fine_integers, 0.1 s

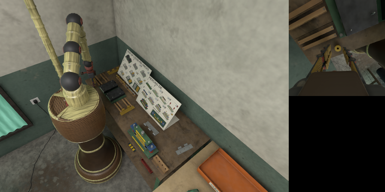R 195 425 865, 0 1 -100, -13 -99 -1, 44. Base. Camera 113 -937 2173, 29 58 -76, 91 -41 3
19452,42516,86498,-31268,2060,-24,4366,0,0,0

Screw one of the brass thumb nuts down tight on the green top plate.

19420,42288,86486,-31261,2057,-11,4366,3,-21,-1
